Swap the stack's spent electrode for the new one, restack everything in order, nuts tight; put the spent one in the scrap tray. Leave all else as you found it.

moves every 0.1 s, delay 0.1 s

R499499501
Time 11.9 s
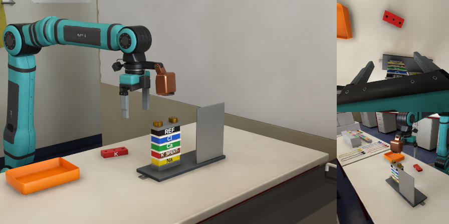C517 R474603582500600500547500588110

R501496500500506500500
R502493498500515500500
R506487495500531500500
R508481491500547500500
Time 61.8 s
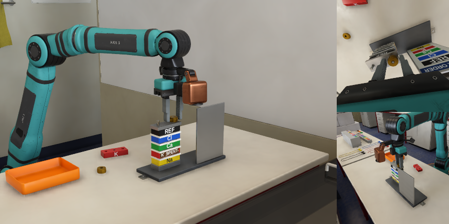C517 R504605572500600501588500548036

R500499501499573500500
R499499501500573500500
R499499501500573500500
R499498501500573500500
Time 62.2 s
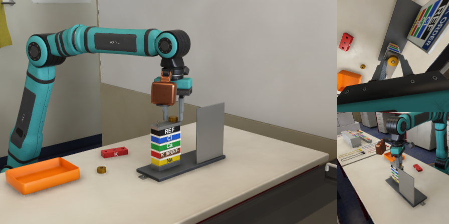C517 R504605572500600500594500467036

R499498501500573501500
R499498501500573501500
R499499500501573500500
R500499500500573500500
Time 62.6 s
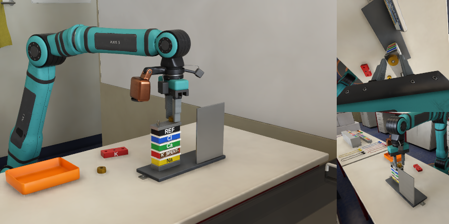C517 R504605572500600500539500408036

R499499500500566500464
R499499501500527500500
R499499501500482500500
R499499501500446500500
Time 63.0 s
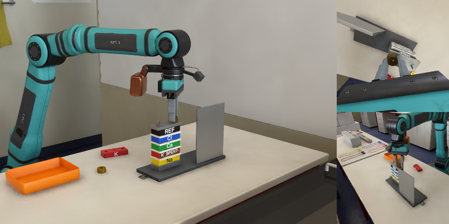C517 R504605571500600500480500402026

R499499501500431500500
R499499501500427500500
R499499501500426500500
R499499501500426500500
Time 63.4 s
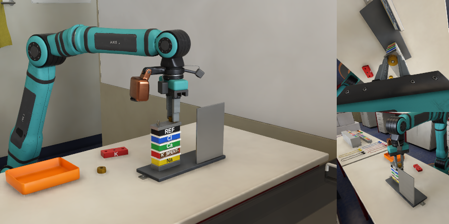C517 R504605571500600500552500415025

R499499501500427500500
R499499501500427500500
R499499502500427500500
R499499502500427500500
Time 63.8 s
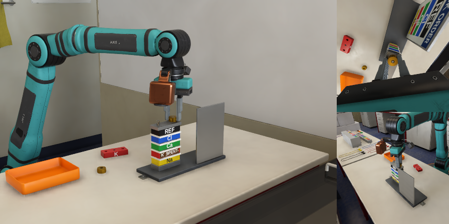C517 R504605571500600500598500482025

R499499502500427500500
R499499502500427500500
R499499501500427500500
R499499501500427500500
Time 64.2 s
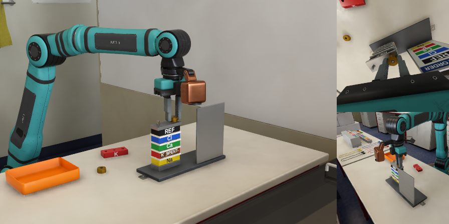C517 R504605571500600500579500561025

R499499501500427500500
R499499501500427500500
R499499501500427500500
R499499501500427500500
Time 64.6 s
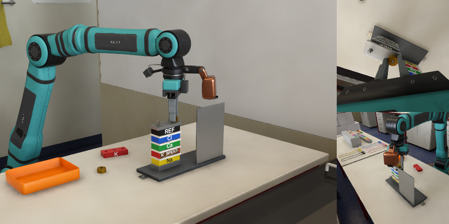C517 R504605571500600500508500600025

R499499501500427500500
R499499501500427500500
R499499501500427500500
R499499501500427500500
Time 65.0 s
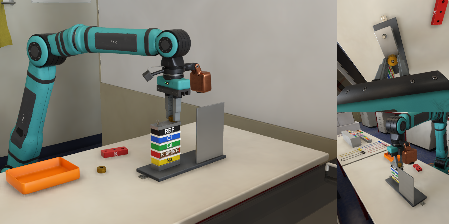C517 R504605572500600500431500573025

R499499501500427500500
R499499501500427500500
R499499501500427500500
R499499501500426500500
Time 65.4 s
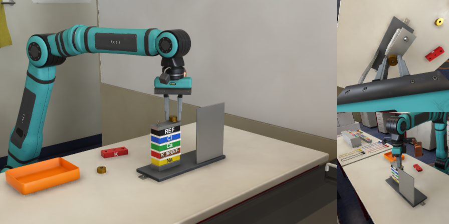C517 R504605572500600500400500498025

R499499501500430500500
R499499501500450500500
R499499501500473500500
hold
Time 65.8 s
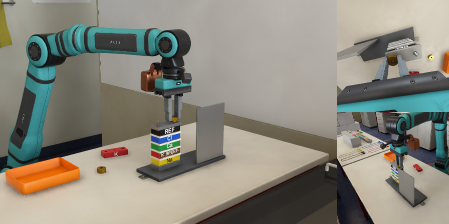C517 R504605572500600500426500433025

hold
hold
hold
R499499501500523500511
R499499501500546500500
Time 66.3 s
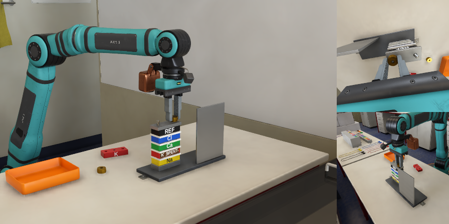C517 R504605572500600500429500430025

R499499501500566500500
R499498501500571500500
R499498501500573500500
R499498501500573500500
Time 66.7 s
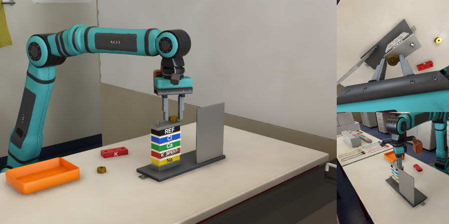C517 R504605572500600500402500483036

R499499500500573499500
R499499500500573499500
R499499500500573499500
R499499501500573500500
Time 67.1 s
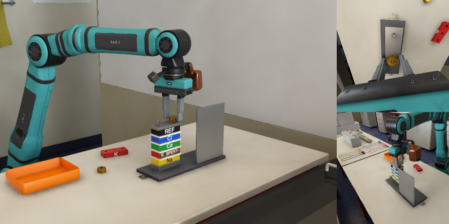C517 R504605572500600500421500561036

R500499501500573500500
R500499501500573500500
R499498501500573500500
R499498501499573500500
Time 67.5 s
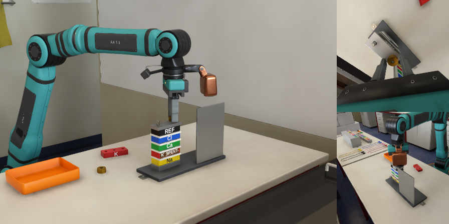C517 R504605572500600501492499600036

R499498501499573500500
R499499501499573500500
R499499501500573500500
R499499501500573500500
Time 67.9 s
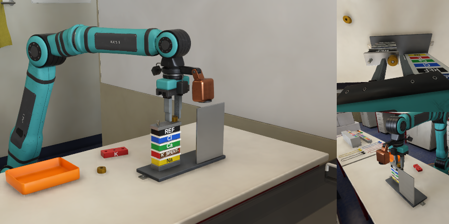C517 R504605572500600500569500573036

R500499501500573500500
R500499501500573500500
R499498501500573500500
R499498500500573501500
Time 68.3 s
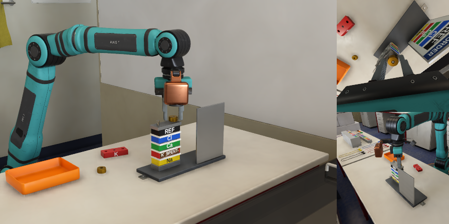C517 R504605572500600500600500498036

R499498500500573501500
R500499500500573501500
R500499501500573500500
R499499501500573500500
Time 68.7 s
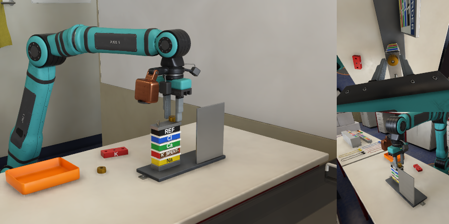C517 R504605571500600500565500424036

R499499501500573500500
R499499501500565500464
R499499501500527500500
R499498501500482500500
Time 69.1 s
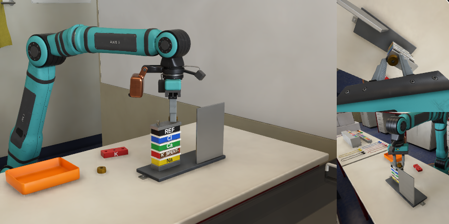C517 R504605572500600500489500401027

R499498501500446500500
R499498501500431500500
R499498501500427500500
R499498501500427500500
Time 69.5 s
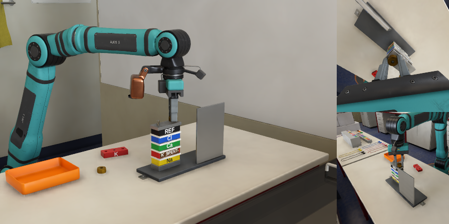C517 R504605571500600500524500403026

R499498501500427500500
R499498501500427500500
R499498501500427500500
R499498501500427500500
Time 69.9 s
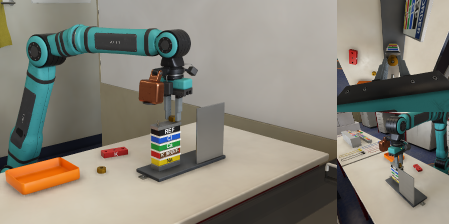C517 R504605571500600500588500453026

R499498501500427500500
R499498501500427500500
R499498501500427500500
R499498501500427500500
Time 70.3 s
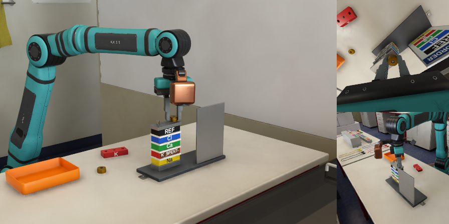C517 R504605571500600500594500533026

R499498501500427500500
R499498501500427500500
R499498501500427500500
R499498501500427500500
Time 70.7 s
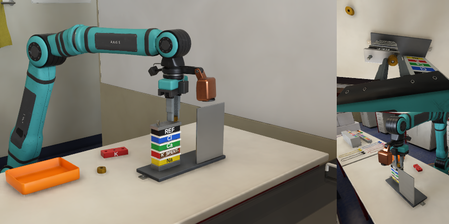C517 R504605571500600500538500592026

R499498501500427500500
R499498501500427500500
R499498501500427500500
R499498501500426500500
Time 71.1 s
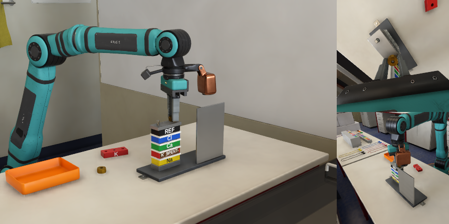C517 R504605571500600500457500590026

R499498501500426500500
R499498501500427500500
R499498501500427500500
R499498501500427500500
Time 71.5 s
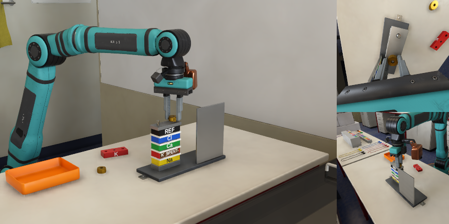C517 R504604572500600500404500528026

R499498501500427500500
R499498501500431500500
R499498501500450500500
hold
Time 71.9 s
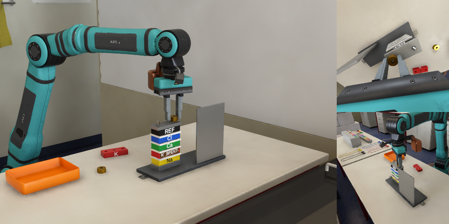C517 R504604572500600500414500449026

hold
R499498501500498500500
hold
hold
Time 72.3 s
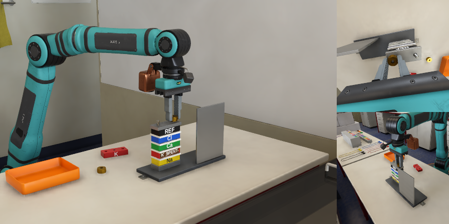C517 R504604572500600500429500430026

R499498501500521500510
R499498501500543500500
R499498501500561500500
R499499501500567500500
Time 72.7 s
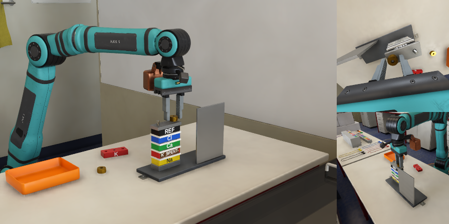C517 R504604572500600500413500452036

R499500501500568500500
R499499501500568500500
R499499500500568500500
R500499500500568499500
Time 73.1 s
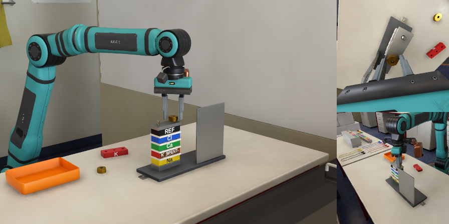C517 R504604572499600500404499527036

R499499500500569499500
R499499501500569499500
R499498501500568500500
R499499501500568500500
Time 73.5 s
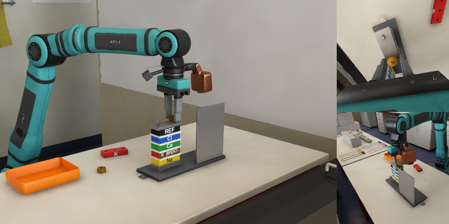C517 R504604572500600500451500587036

R500499501500568500500
R499499501500568500500
R499498501499568500500
R499498501499568500500
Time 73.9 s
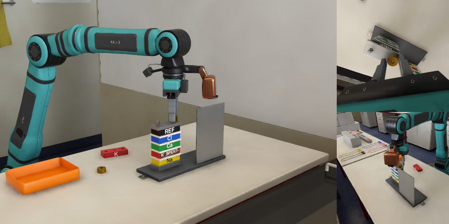C517 R504604572500600501526499597036

R499499501499568500500
R500499501500568500500
R499499501500568500500
R500498501500568500500
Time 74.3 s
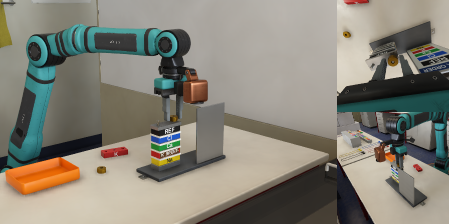C517 R504604572500600500586500551036

R499498501500568500500
R499498501500561500464
R499499500500525500500
R499499500500483500500
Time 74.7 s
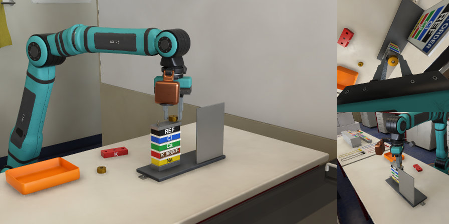C517 R504604572501600500598499479026

R499499500500450500500
R499499500500436500500
R499499500499432500500
R499499500499431500500
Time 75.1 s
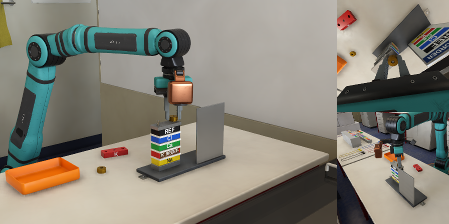C517 R504604572500600501596500528026

R499499501499432500500
R499499501500432500500
R499499501500432500500
R500499501500432500500
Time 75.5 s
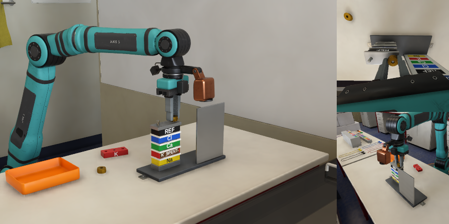C517 R504604572500600500548500588026

R500499501500432500500
R500499501500432500500
R500499501500431500500
R500499501500431500500
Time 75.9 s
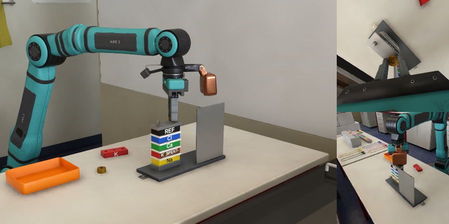C517 R504604571500600500473500596026

R499499501500431500500
R499499501500432500500
R499499502500432500500
R499499502500432500500
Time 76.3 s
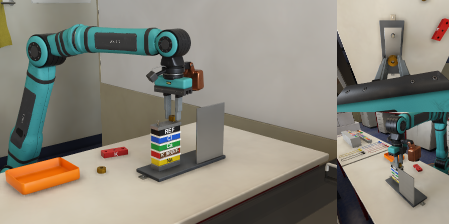C517 R504604571500600500413500549026

R499499502500432500500
R499499502500432500500
R499499502500432500500
R499499502500435500500
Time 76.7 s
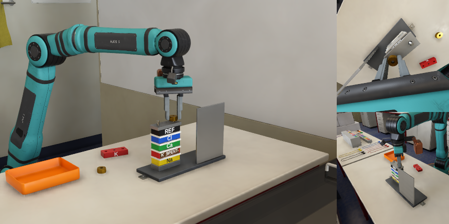C517 R504604571500600500404500474026

R499497502500453501500
R499495502
hold
R499496501501498500500
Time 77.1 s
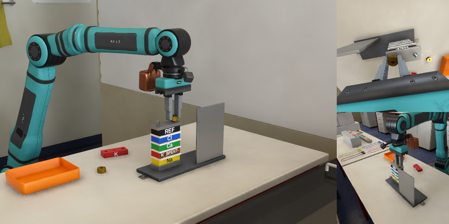C517 R504604571500600500428500430026

hold
hold
R499498501
hold
R499493501
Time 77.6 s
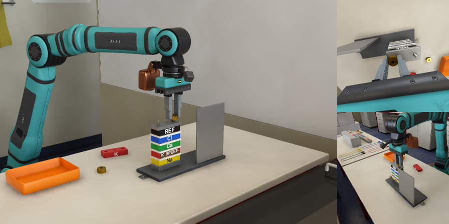C517 R504603571500600501429500429026

R499485501
R499471503500504500500
R499458507499511500500
R498456515499524500500
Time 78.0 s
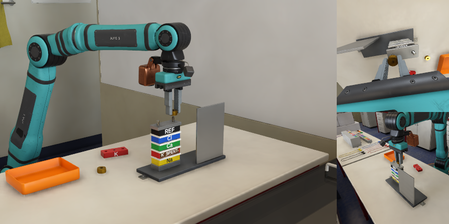C517 R504598572500600501428500431026

R498465524500541500500
R498481532500555500500
R498497536500562500500
R497508538500564500500
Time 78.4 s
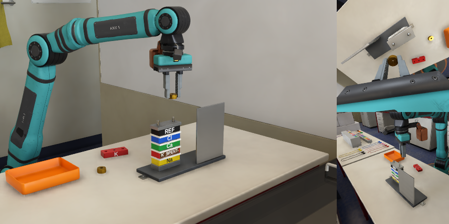C517 R504588579500600500404500471026

R497516538500565500500
R497519538500565499500
R497520537500566499500
R497521537500565499500
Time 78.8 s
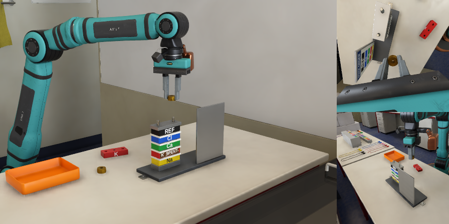C517 R503593591499600500410500543026

R497522537500565499500
R498524537500565499500
R497526537500565500500
R497529537500565500500
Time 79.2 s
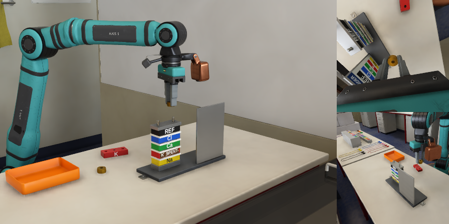C517 R502601603500600500463500593026

R497537537500566500500
R497546537500566499500
R497555535500562499500
R498564530500553499500
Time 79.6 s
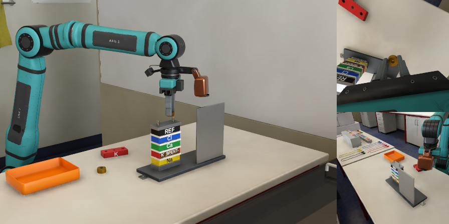C517 R502614616500600500536500593026

R498565523500540500500
R498561514500525500500
R498550508500514500500
R498537503
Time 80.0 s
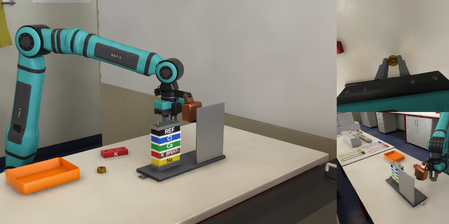C517 R502635623500600500573500569026

R499523501
R499512500
hold
hold
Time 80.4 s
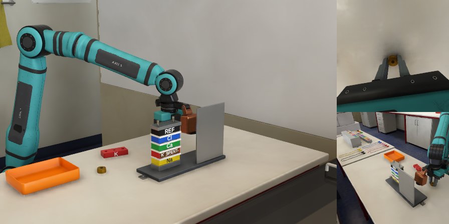C517 R501644623500600500575500566026

R499499500
hold
R499499500500500500520
hold
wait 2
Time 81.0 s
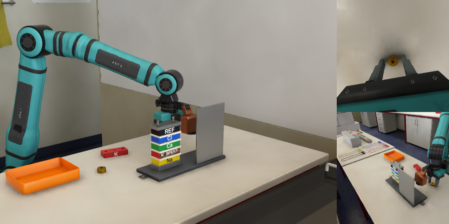C517 R501644623500600500575500566046

R499498500
R499491500
R499481499
R497467490497500497500
R494455479494500494500
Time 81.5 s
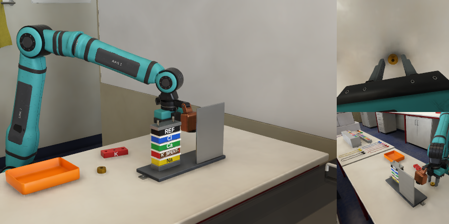C517 R501641623500600500575500566046

R490449465489500490500
R487447453485500487508
R486453446482500484500
R485460441481500483513
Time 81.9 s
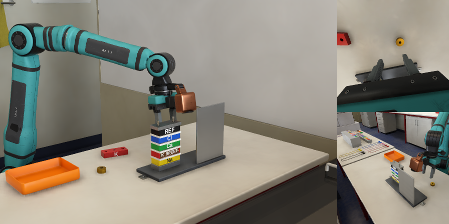C517 R499625612511599488575500566054

R485469440481500483500
R484477440480500483513
R484484441480500483500
R484491444481500484531
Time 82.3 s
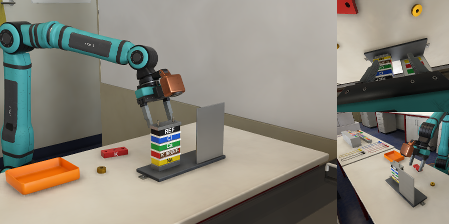C517 R494615592529590468575499566079

R487495454484500487500
R491498466488500490500
R495499481
R497500491
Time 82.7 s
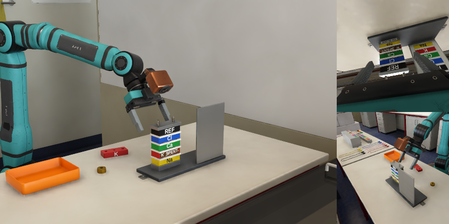C517 R490613577541578454575500566110

hold
hold
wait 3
R503504496
R508509490499500499500
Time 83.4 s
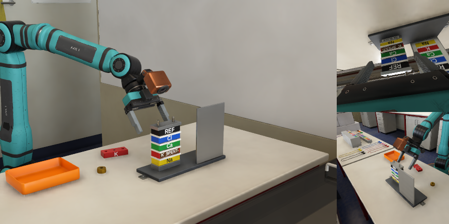C517 R490614576542577452575500566110

R517519480
R523526473499499500492
R522525474500499500500
R517520479
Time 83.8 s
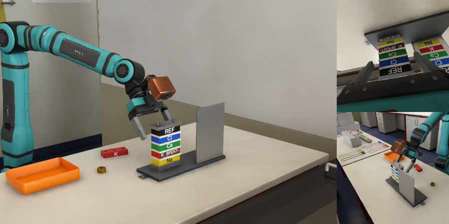C517 R494619571543576452575500566102

R509510489
hold
hold
R500499500
